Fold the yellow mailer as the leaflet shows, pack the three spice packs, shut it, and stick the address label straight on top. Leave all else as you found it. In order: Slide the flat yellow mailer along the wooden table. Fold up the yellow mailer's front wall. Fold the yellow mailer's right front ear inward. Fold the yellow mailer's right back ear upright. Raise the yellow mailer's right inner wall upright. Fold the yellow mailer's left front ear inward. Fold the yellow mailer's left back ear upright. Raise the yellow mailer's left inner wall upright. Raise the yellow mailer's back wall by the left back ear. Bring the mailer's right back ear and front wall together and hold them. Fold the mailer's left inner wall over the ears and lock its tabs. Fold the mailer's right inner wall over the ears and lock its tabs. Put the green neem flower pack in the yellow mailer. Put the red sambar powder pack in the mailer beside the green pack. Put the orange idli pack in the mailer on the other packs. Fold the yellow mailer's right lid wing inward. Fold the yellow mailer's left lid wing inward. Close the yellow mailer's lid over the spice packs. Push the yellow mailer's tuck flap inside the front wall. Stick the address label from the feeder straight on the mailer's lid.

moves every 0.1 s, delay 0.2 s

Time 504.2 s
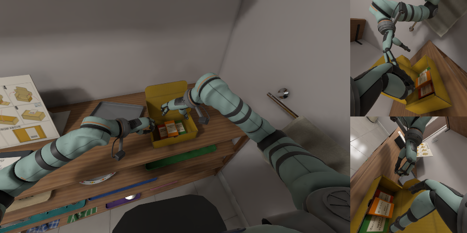C550 R502596332500597524403494523080t513490603i518588605m503589606e584593300 L478607319518594529425532442003t513466602i517452604m504450604e389590257 E490545

R505478495497528503500 L525506491505503502500
R503477498497527503500 L524506491505503503500
R500474504497527503500 L524506491505503503500
R491470517498521503500 L524506492505503502500
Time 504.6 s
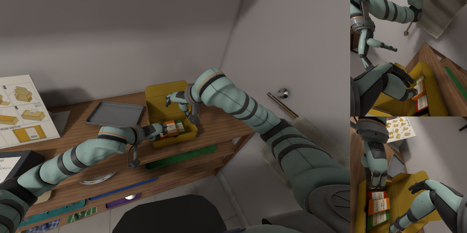C550 R505587331504598519422491562080t513489603i518589604m503589606e585585305 L489610316515592536421533448013t513473604i517448605m504448605e398597260 E490545

R479466534499511501500e468473519 L525506492505503502500
R471467546e460482516 L522510493505503503500
R470472551e459487511 L516516496505502503500
R474482556 L510520500504501502500
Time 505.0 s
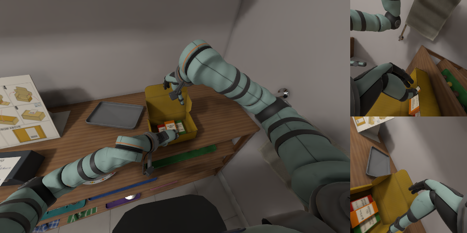C550 R499573342507599515440492580080t513489603i518589604m503589606e576570314 L500613313513590542418534454013t513473604i517448605m504448605e407603262 E490545

R478493560 L504522503503500501500
R484510550 L499523507502500500500
R490531531 L496521511501500500500
R496534514 L497514510
